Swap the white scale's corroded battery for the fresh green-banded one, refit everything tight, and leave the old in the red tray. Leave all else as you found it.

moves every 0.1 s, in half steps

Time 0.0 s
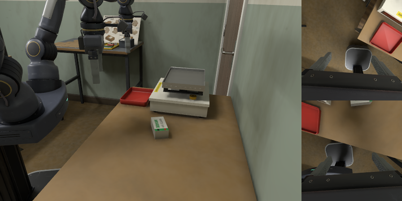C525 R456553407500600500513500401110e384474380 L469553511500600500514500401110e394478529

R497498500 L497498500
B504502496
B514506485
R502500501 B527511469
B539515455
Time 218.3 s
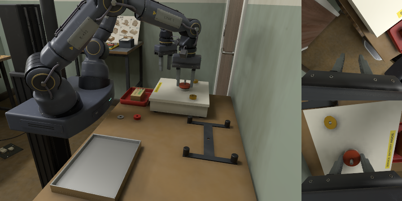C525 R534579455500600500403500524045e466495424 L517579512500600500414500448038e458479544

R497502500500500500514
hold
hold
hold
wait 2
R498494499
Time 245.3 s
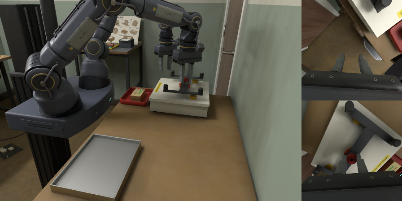C525 R534574454500600500405500469025e465494422 L517579513500600500414500448038e458479544

R497500500500608500500
R497500500500608500500
R497500500500606500500
R497500500500608500500
R497500500500602500511
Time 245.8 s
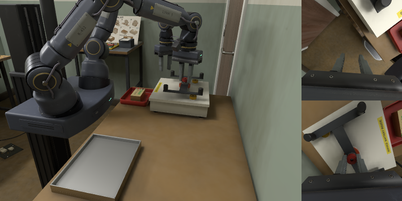C525 R534574455500600500417500556025e463493429 L517579512500600500414500448038e458479544

R497500500500564500500
R497500500500526500500
hold
R498500499
hold
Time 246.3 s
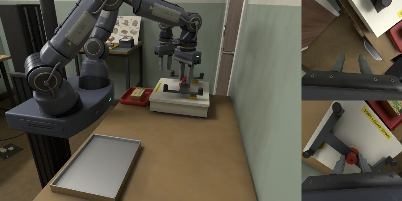C525 R534574455500600500446500584036e462493431 L517579513500600500414500448038e458479544

hold
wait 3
R497498497500454500500
R497498497500408500500
R498498499500392500500e511506468
R497498500501390498500
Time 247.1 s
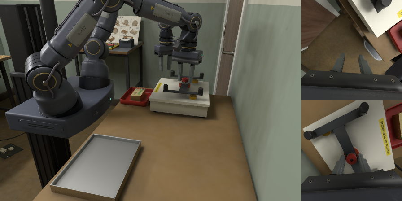C525 R534574455500600500410500544036e464493427 L517579512500600500414500448038e458479544

R498498499501390498500
R498498499500388500500
R498498499500388500500
R497500500500388500500
R496500499500390500500
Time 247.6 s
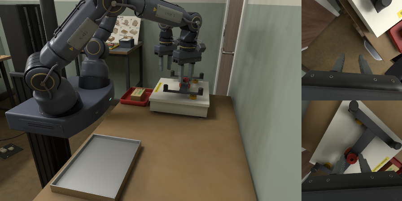C525 R534574455500600500412500453036e466495420 L517579512500600500414500448038e458479544

R497498497500390500500
R498498499500388500500
R498498499500390500500e515520476
R498498499500390500500
R497498497500390500500
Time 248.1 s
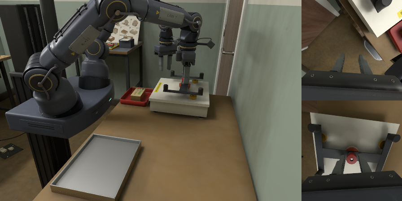C525 R534574454500600500507500400036e469499414 L517579513500600500414500448038e458479544

R497498500500392500500
R497500500500392500500
R497500500500388500500
R497500497500390500500
R498498499500388500500
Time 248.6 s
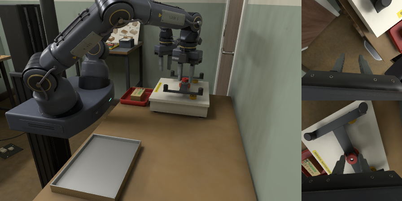C525 R534574455500600500589500454036e471502409 L517579512500600500414500448038e458479544

R498498499500388500500e514522480
R497498500500390500500
R497500497500388500500
R498498499501388498500
R497498500501388498500
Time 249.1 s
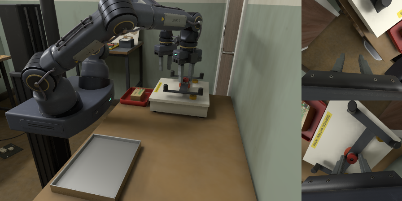C525 R534574455500600500589500545036e474507405 L517579512500600500414500448038e458479544

R496498499500388500500
R497498497500396500464
R498498499500436500500e508516491
R498500499500474500500
hold
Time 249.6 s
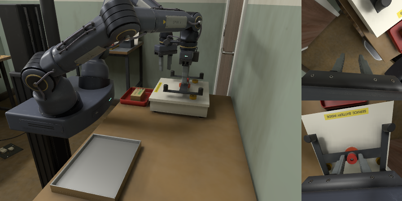C525 R534573455499600500528500596036e475510403 L517579512500600500414500448038e458479544

hold
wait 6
R497498497
hold
hold
R497498497498546499500
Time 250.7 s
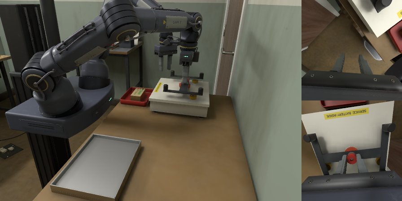C525 R534574455500600500531500595025e475510403 L517579513500600500414500448038e458479544

R497498497498592499500
R497498497500610500500
R497498497500612500500
R497498497498614499500e493486512
R497498497500612500500
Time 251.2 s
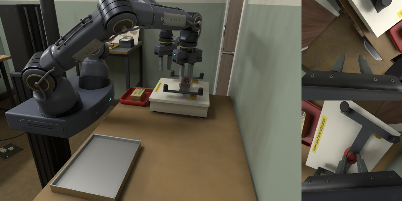C525 R534574455500600500597500523025e473506406 L517579513500600500414500448038e458479544

R497498497500612500500
R497498497499610502500
R497498497500610500500
R497498497500612500500
R495498496499610502500
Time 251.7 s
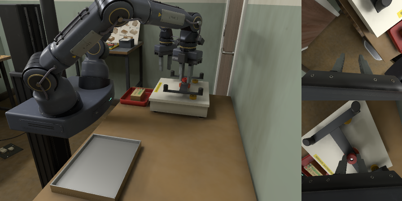C525 R534574455500600500577500436025e470501410 L517579513500600500414500448038e458479544

R495498496499612502500e494490516
R497498497500612500500
R497498497500612500500
R497498497499610502500
R497498497500612500500
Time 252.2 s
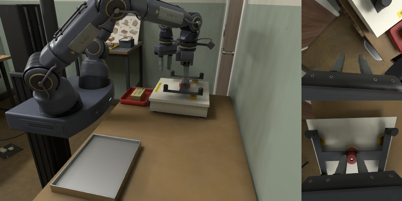C525 R534574455500600500473500404025e468497415 L517579513500600500414500448038e458479544

R497498497500610500500
R497498497500612500500
R497498497500612500500e493494518
R497498497500612500500
R497498497500610500500
